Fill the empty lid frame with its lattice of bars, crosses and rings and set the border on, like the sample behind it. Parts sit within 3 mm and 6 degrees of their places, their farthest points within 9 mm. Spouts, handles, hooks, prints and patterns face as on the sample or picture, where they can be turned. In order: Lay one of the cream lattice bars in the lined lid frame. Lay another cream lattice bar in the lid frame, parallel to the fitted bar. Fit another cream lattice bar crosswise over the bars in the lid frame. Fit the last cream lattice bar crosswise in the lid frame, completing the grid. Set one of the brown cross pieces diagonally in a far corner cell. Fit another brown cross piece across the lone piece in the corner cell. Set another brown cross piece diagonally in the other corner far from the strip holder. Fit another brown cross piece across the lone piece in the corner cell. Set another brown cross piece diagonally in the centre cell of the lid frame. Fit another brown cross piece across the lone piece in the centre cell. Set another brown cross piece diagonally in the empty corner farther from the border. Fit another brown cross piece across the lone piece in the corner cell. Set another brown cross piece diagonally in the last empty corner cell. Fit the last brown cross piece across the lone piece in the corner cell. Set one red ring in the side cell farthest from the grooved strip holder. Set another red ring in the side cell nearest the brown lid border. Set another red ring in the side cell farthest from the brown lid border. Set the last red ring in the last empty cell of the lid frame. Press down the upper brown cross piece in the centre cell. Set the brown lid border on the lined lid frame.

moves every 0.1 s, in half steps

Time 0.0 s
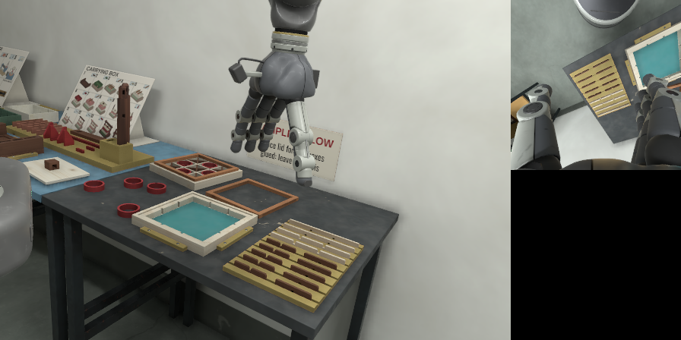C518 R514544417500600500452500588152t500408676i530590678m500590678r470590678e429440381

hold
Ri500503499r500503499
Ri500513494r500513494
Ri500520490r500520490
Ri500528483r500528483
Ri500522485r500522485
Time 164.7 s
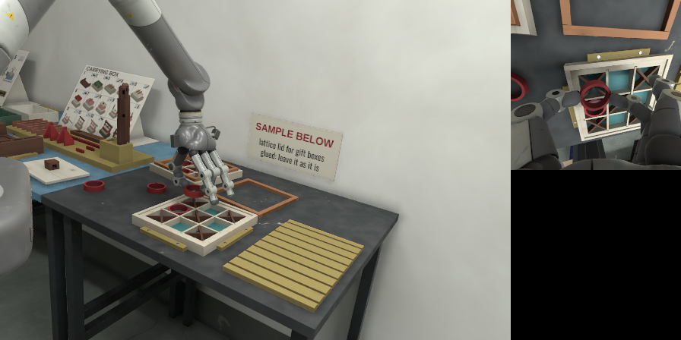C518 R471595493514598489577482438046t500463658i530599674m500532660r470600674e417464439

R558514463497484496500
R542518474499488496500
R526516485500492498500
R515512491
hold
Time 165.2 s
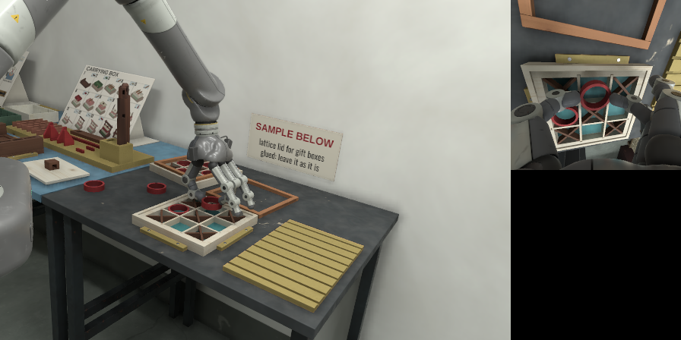C518 R484599485517598490583480448046t500463658i530599674m500532660r470600674e423465438

hold
R500500500
hold
hold
R502502500498500511500
R504504499496502521500
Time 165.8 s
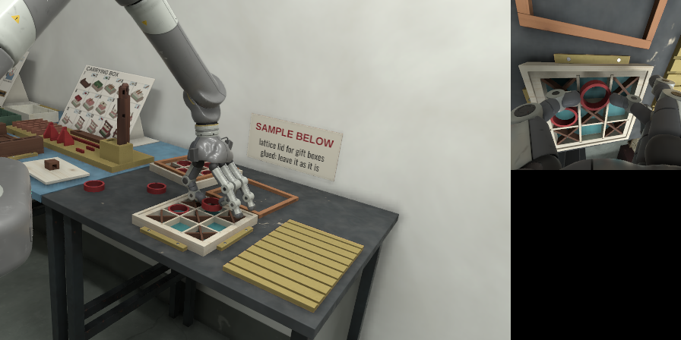C518 R484600485514598489584482448046t500463658i530599674m500532660r470600674e425466438

R506506501495502519500
R502506502496502511500
R498504502
R504502501500500502500
hold
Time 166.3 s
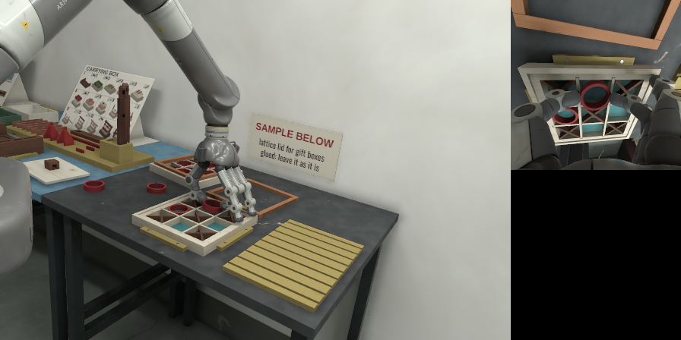C518 R485601485505599486585489448046t500463658i530599674m500532660r470600674e431469439

R502502500504500497500
R498504498506500491500
R498502498508498486500
R498502498506498489500
R498500498504498491500
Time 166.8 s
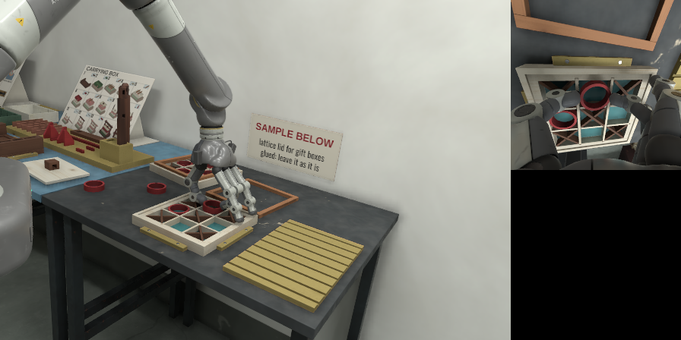C518 R485602485513599491584485448046t500463658i530599674m500532660r470600674e427467438

hold
R500500498502500498500
hold
hold
R500500500
hold
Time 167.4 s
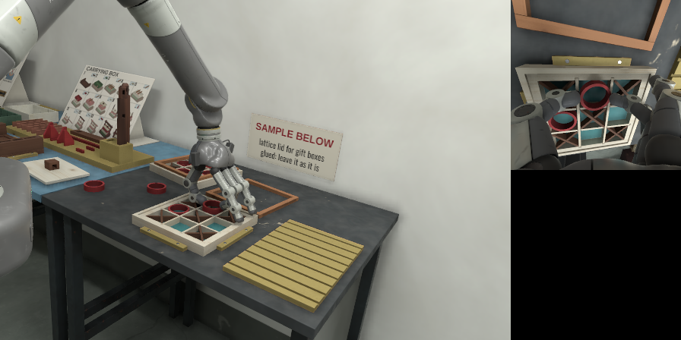C518 R485602485515599492584483448046t500463658i530599674m500532660r470600674e426466438

Rt500501500m500497499
Rt500499500m500499500
R502496498503500504500t500499502m500502500
R502490498506500511500t500498503
R502488498509500517500m500502500
R503488495510500522500t500501500i500503498m500502502r500503498
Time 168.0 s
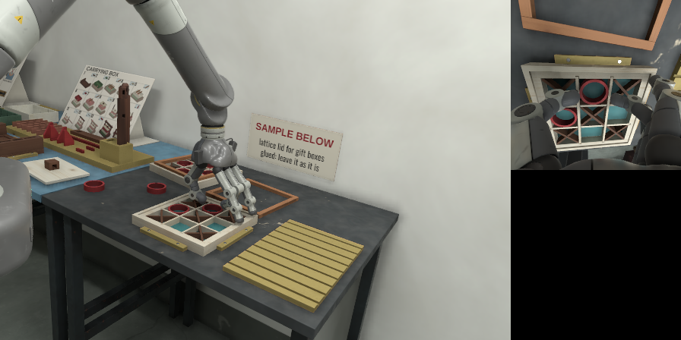C518 R485600485508600496585491448049t500461660i530599674m500534660r470600674e430464434

R502490498510500521500t500501499i500513492r500514492
R502494500t500501500i500519488r500516490
Ri500517489m500501501r500516489
Ri500513491r500512490
Rr500509493
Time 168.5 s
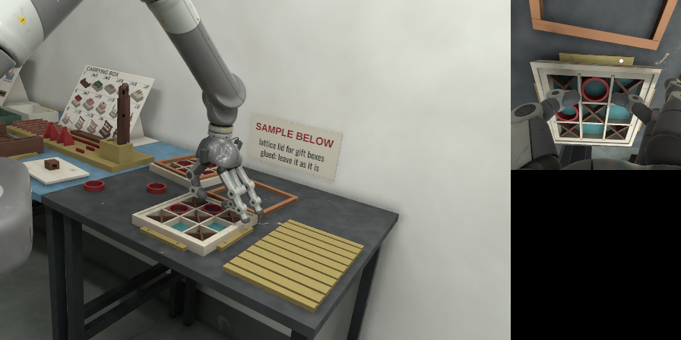C518 R485599485499600500585501447051t500462660i530619661m500536662r470618662e435463431

Rt500505498i500505496m500491498r500506495
R498502500t500507498m500489498
R498504500t500501499m500499500
R500506500t500503498i500496503m500498498r500499501
R500508500t500503499i500501499m500497499r500503497
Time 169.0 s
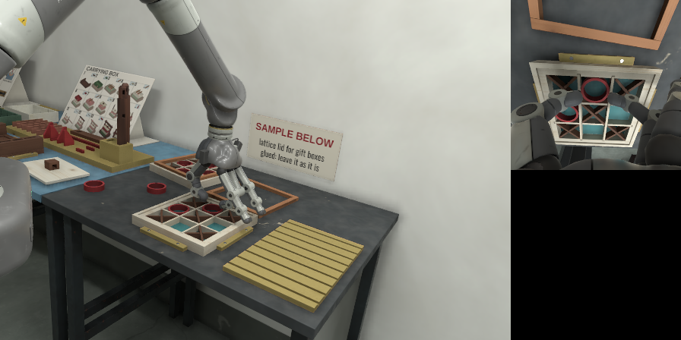C518 R485600485499600500585501447041t500466658i530623658m500530661r470621660e436464431

R500508500t500499500i500501499m500494498r500503497
R500508500t500501499i500498502m500492498r500500499
R500510500t500501500i500501499m500500501r500503497
R500510500t500504499i500498501m500499500r500502498
R500508500t500504500i500503498m500502501r500506495
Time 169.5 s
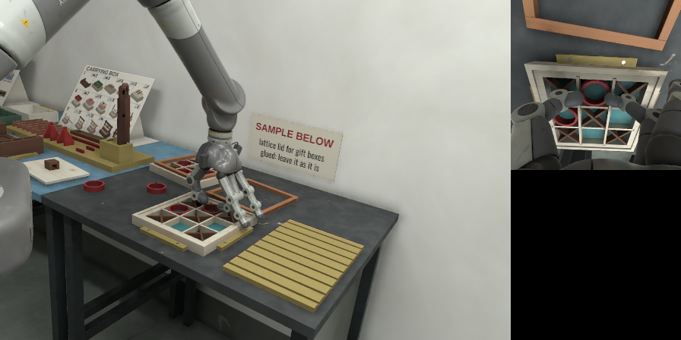C518 R485603485499600500585501447033t500468658i530622659m500524660r470619662e436465432

R500506500t500502500i500501499m500499500r500505496
R500506500t500502499i500496504m500496498r500501499
Rt500502500i500501499m500502500r500502498
R500504500m500503501r500502498
Ri500503497
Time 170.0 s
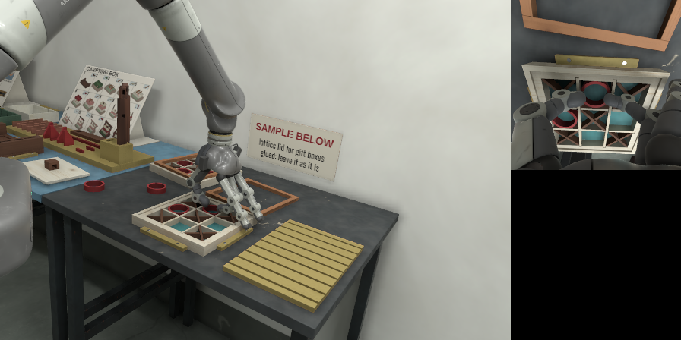C518 R485604485499600501585501447028t500472657i530623658m500524659r470623658e437466433

Rt500501501
R502502498m500503502
R502496498t500501501
R500490498m500503502
R500484500
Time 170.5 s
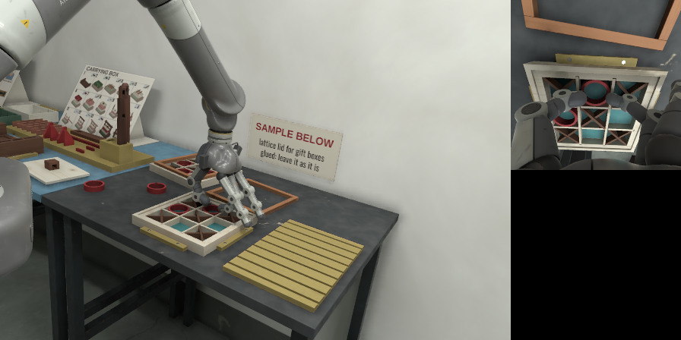C518 R485603485499600501585501447030t500473658i530624657m500526661r470624657e436465432

R500484500t500499500m500499500
hold
Rm500499499
hold
hold
R500494500t500492500m500508500
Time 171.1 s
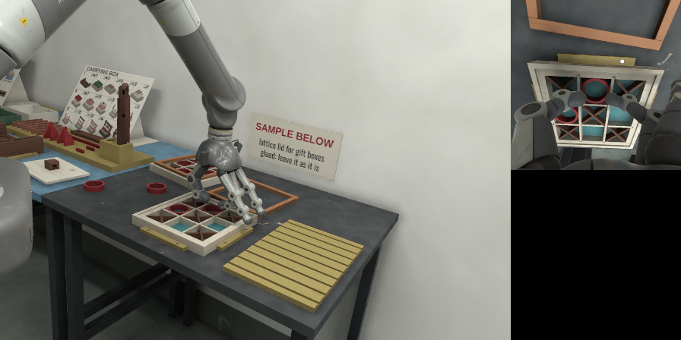C518 R485601485499600500585501447031t500472658i530624657m500526660r470624657e436464431

R500490500t500488504m500512504
R498484500500498500500
R496482503500494500500m500506504
R493486505500486500500
R488492510500476500500t500499501
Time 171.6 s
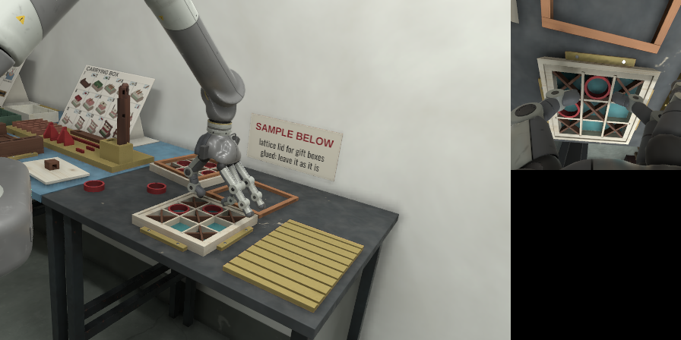C518 R483597485499600501589501454054t500461662i530624657m500538665r470624657e435462430

R481496516500464498500
R473498519500454498500
R468500522500444498500
R466500525500440498500
R464500525500438498500
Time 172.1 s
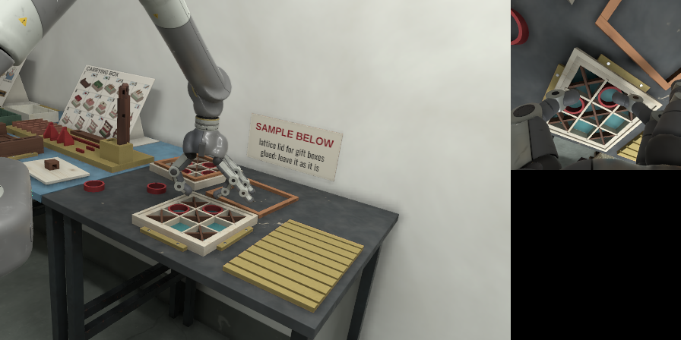C518 R476597491501600500600499496054t500461662i530624657m500538665r470624657e434462430

R464500527500436498500
R464500525502438498500
R464500525502438498500
R464498525502438498500
R466500525502438498500
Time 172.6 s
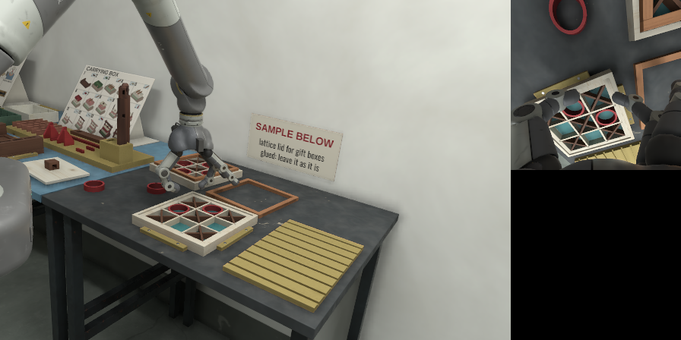C518 R465596499503600503580496559054t500461662i530624657m500538665r470624657e433461430

R466500525502438498500
R464500525502438500500
R464500525502438500500
R466500525502438500500
R466498525502438500500
